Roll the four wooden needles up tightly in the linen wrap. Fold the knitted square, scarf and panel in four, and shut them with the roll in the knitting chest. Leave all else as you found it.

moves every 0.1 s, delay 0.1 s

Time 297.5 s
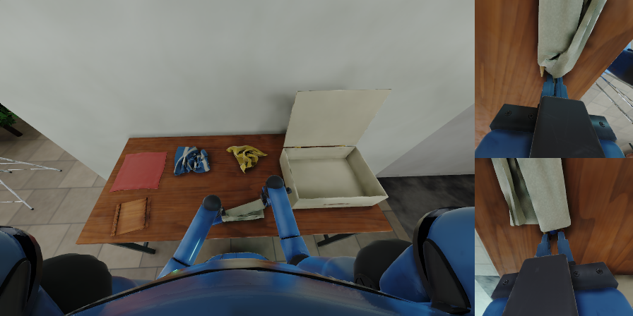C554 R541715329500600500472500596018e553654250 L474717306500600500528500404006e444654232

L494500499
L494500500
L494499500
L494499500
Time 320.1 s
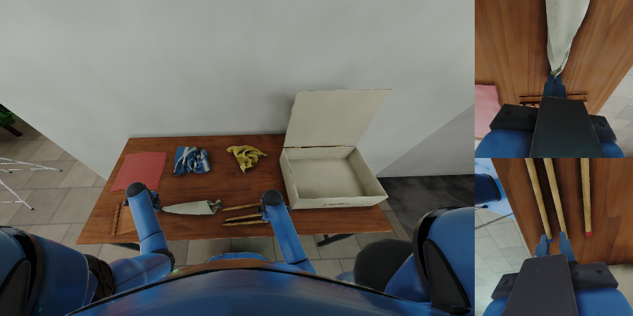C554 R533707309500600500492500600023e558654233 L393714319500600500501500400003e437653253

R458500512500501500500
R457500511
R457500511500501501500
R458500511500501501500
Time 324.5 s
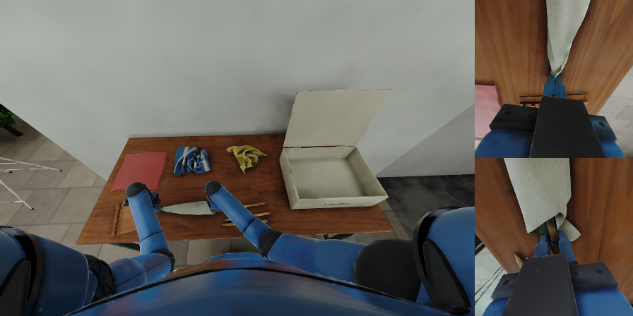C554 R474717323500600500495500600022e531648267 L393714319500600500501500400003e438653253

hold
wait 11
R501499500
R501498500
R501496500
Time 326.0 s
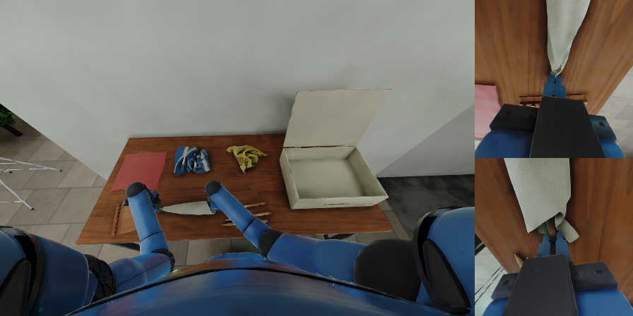C554 R475717323500600500495500600013e531648267 L393714319500600500501500400003e438653253

R501495500
R502495500
R502495500
R503494500
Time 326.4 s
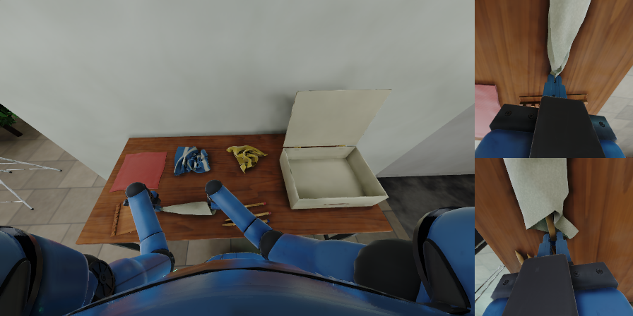C554 R475715323500600500495500600013e531648267 L393714319500600500501500400003e438653253

R504495500
R505497500
R505498501
R505498501
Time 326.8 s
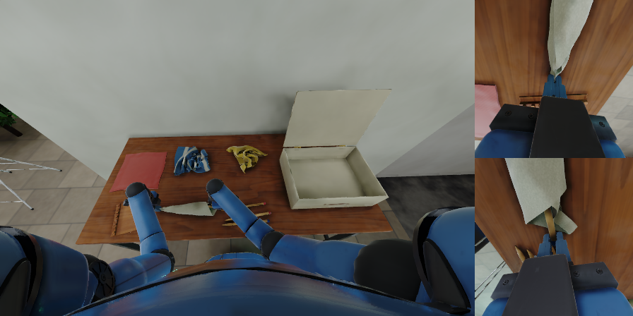C554 R477713323500600500495500600013e533649266 L393714319500600500501500400003e438653253

R506499500
R506500500
R505500500
R505499500
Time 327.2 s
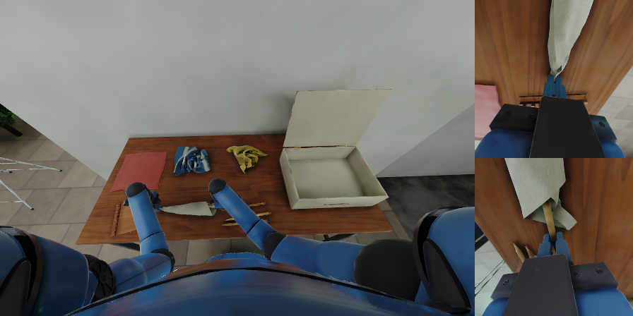C554 R480713323500600500495500600013e534650265 L393714319500600500501500400003e438653253

R506500501
R506500501
R506500500
R506499500
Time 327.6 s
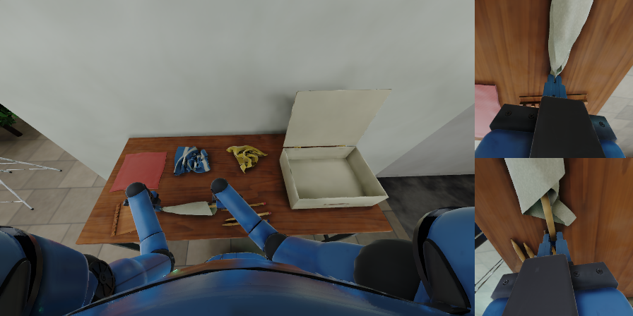C554 R482713324500600500495500600013e536650264 L393714319500600500501500400003e438653252

R506499501
R506500501
R506500500
R506500500
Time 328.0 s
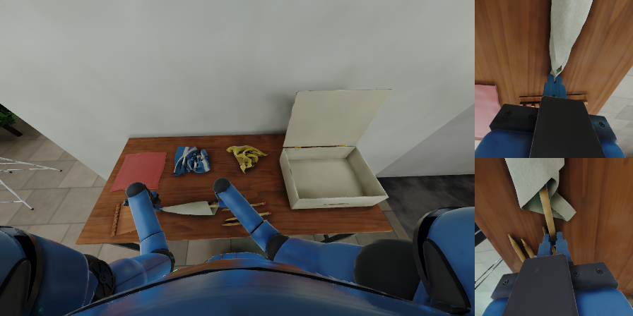C554 R485713324500600500495500600013e537650264 L393714319500600500501500400003e438653253

R506500500
R506500500
R505500501
R505499501
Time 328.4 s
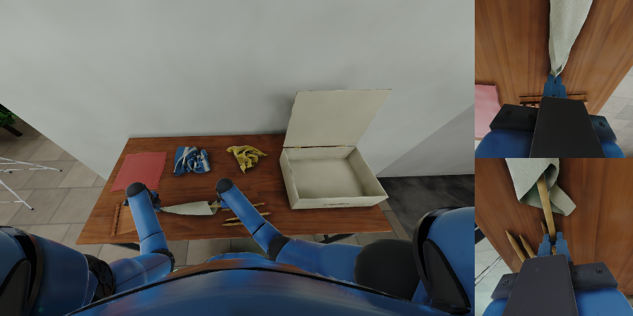C554 R487713324500600500495500600013e538651263 L393714319500600500501500400003e438653253

R506499500
R506500500
R506500501
R506500501
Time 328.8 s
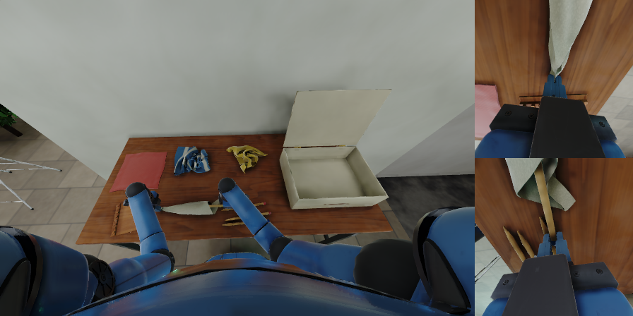C554 R490713324500600500495500600013e540651262 L393714319500600500501500400003e438653253

R505500500
R504500500
R503499500
R502499500
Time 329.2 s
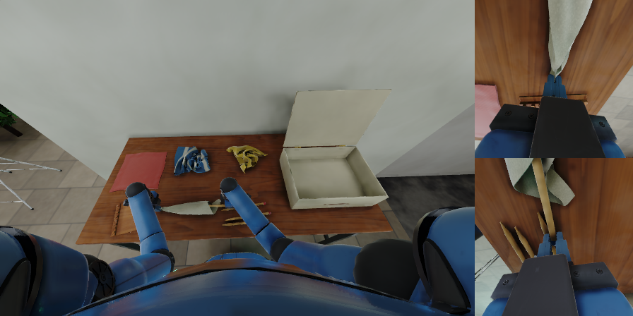C554 R492713325500600500495500600013e541652261 L393714319500600500501500400003e438653253

hold
hold
R501500500
R505500500
R509500501
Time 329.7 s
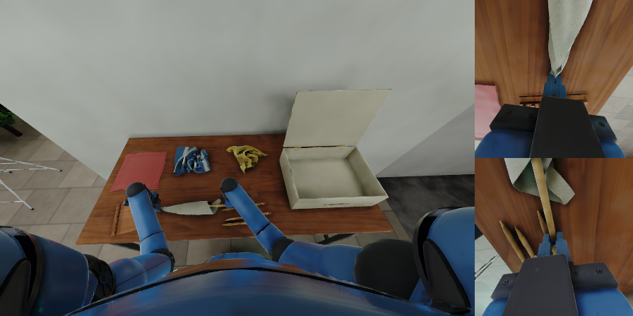C554 R492713325500600500495500600013e541652261 L393714319500600500501500400003e438653253

R514499501
R519499501
R523500502
R525500503
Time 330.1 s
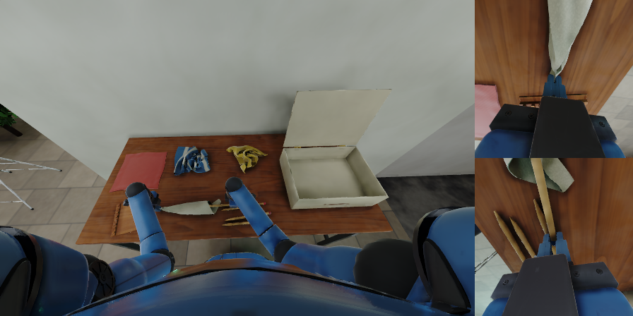C554 R499713325500600500495500600013e545653259 L393715319500600500501500400003e438653253

R526500502
R526500502
R526500503
R526500502
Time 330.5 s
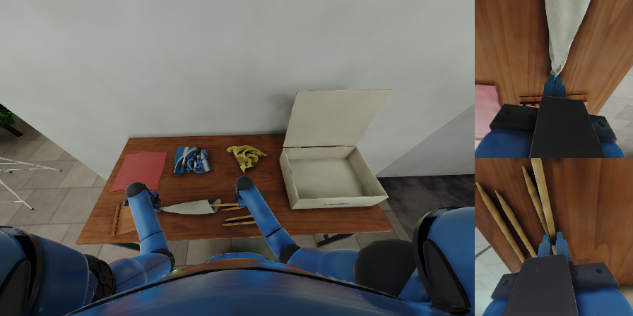C554 R511713326500600500495500600013e548653255 L393714319500600500501500400003e438653253

R525499502
R526499502
R526500503
R526500503
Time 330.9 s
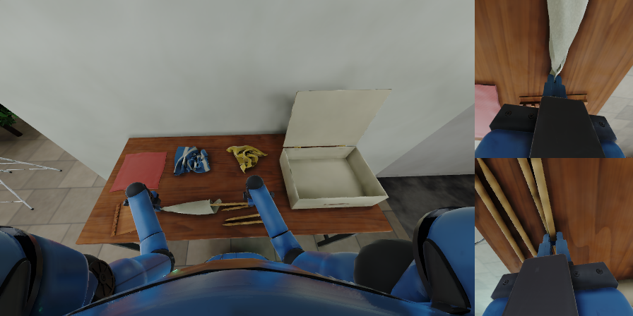C554 R522713328500600500495500600013e551654253 L393714319500600500501500400003e438653253

R526500502
R525500503
R523500507
R521500512
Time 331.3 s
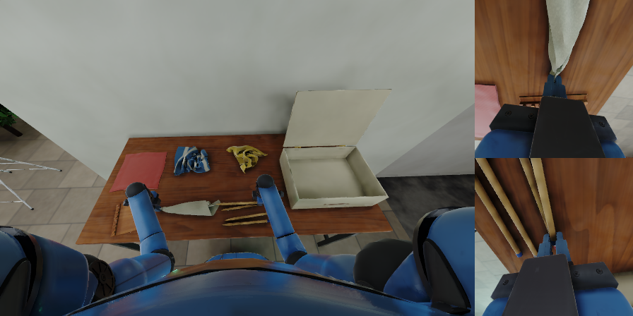C554 R533713329500600500495500600013e552654252 L393714319500600500501500400003e438653253

R515500517
R509501518500499500500
R506500515
R504501511
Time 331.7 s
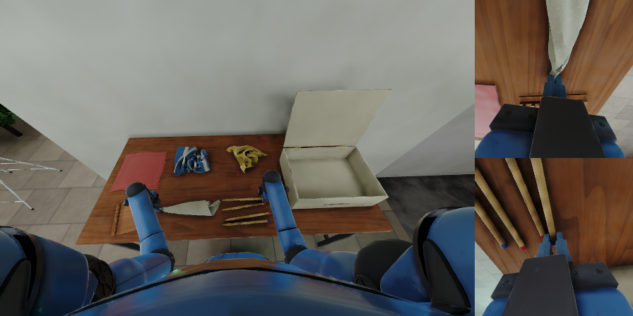C554 R539713336500600499494501600013e552653258 L393714319500600500501500400003e438653252

R502504506
R500507501
R500507499501499500500
R500505500
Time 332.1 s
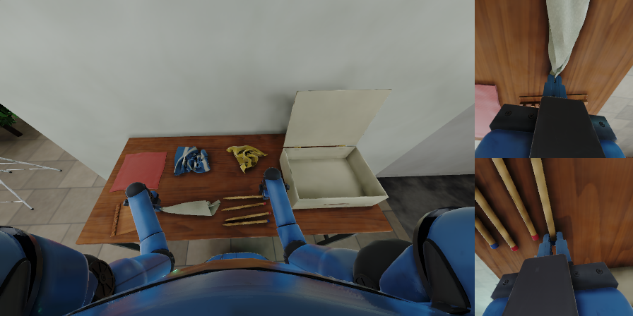C554 R540715338500600500494500600013e552653260 L393714319500600500501500400003e438653253

R500503500500500500500
R500502500
R500502500
hold
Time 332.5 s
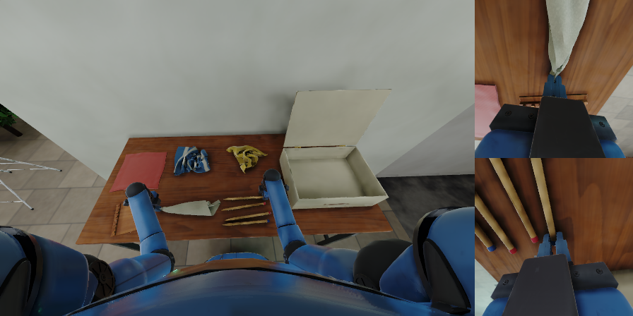C554 R540717338500600500494500600013e552653259 L393714319500600500501500400003e438653252

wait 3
R500501500500500500510
hold
hold
R500500500
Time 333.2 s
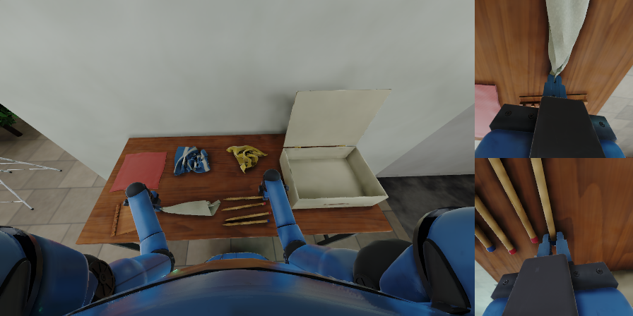C554 R540718338500600500494500600023e552653260 L393714319500600500501500400003e438653253

hold
hold
hold
hold
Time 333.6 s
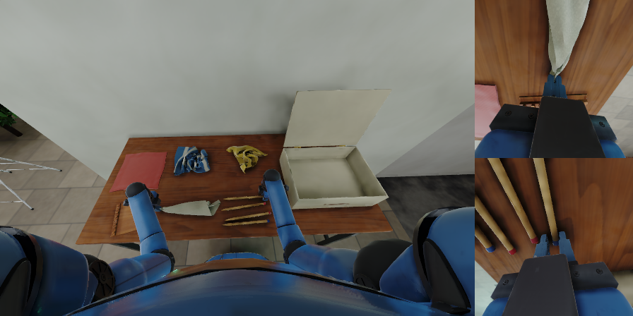C554 R540718338500600500494500600023e552653259 L393714319500600500501500400003e438653253

R500498500500500500497
R500495500500500500497
R500491500
R500488499
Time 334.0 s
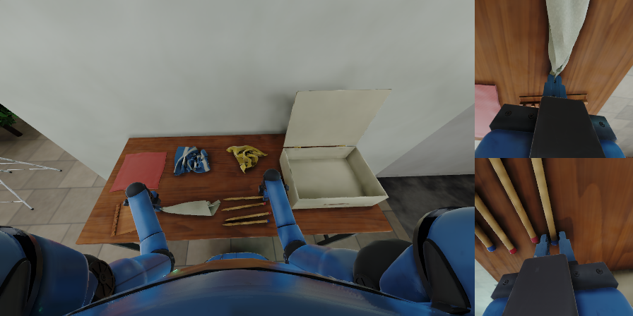C554 R540716338500600500494500600020e552653259 L393714319500600500501500400003e438653253

R500489499
R500494500
hold
hold
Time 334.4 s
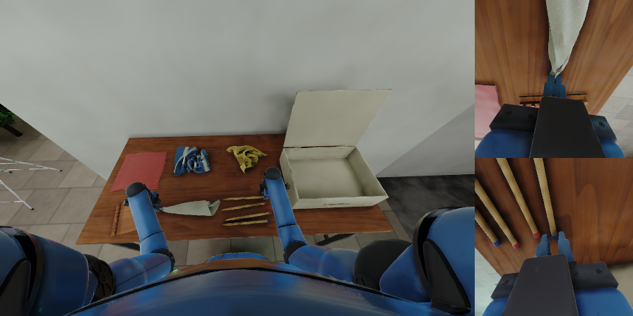C554 R540712338500600500494500600020e552653259 L393714319500600500501500400003e438653253

hold
R497493499500500500503
R492485499500500500504
R484480499
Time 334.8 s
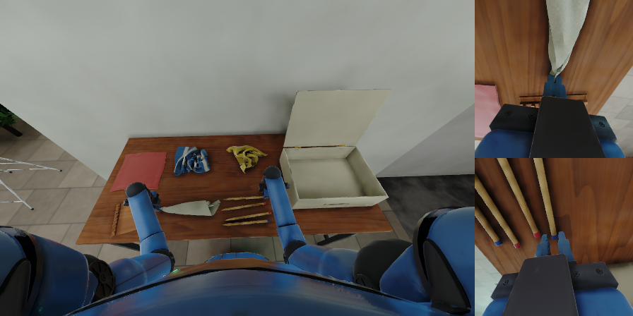C554 R539710338500600500494500600020e552653259 L393714319500600500501500400003e437653252

R476478499500500501504
R466485498500500503500
R457493497499500504500
R454498496499501503500
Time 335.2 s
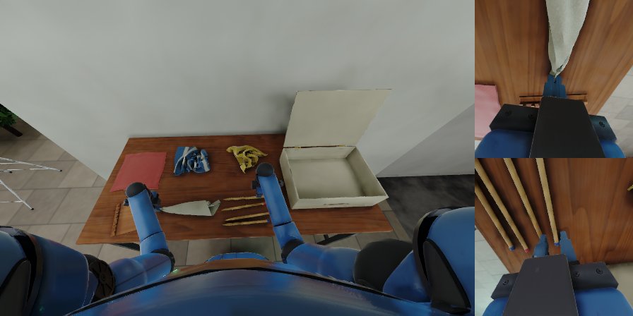C554 R524703337497600500494500600026e549653261 L393714319500600500501500400003e438653253

R454499495500501504503
R453499495500500504500
R453499496500500504500
R454499496500500504500
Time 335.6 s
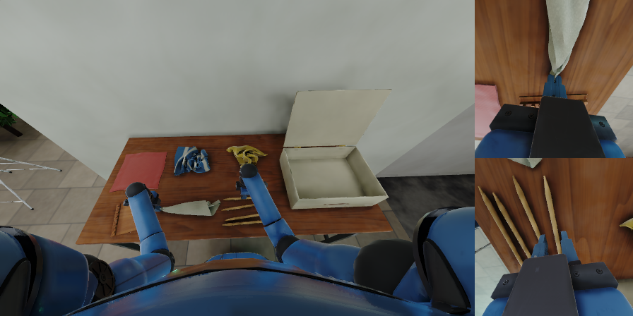C554 R506703335493600500494500600029e545652263 L393714319500600500501500400003e438653253

R454499496499500504503
R454499497499500505500
R454499496500500505500
R454499496500501504500
